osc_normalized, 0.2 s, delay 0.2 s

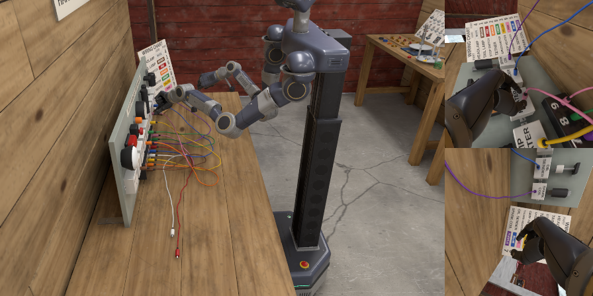R 423 -489 971, 32 -69 -64, 90 43 0, 13, tips 15 27 125, 15 66 125, 6 44 74, -10 41 66, -21 40 59. L 651 -175 985, 77 1 -64, -1 100 0, 8, tips 16 -30 124, 15 -64 125, 7 -43 69, -10 -42 60, -22 -40 54. Base. Camera 424 1415 1733, -5 -85 -52, -100 6 0

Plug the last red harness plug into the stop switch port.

[0.000, 0.000, 0.000, 0.000, 0.000, 0.000, 0.74, 0.000, 0.000, 0.000, 0.000, 0.000, 0.000, 0.000, 0.000, 0.000, 0.000, 0.000, 0.000, 0.000, 0.000, 0.000, -0.003, 0.001, 0.004, 0.000, 0.000, 0.000, 0.76, -0.005, 0.007, 0.003, 0.000, 0.000, 0.000, 0.001, 0.003, 0.010, 0.001, -0.002, 0.008, 0.000, 0.000, 0.000, 0.000, 0.000, 0.000]
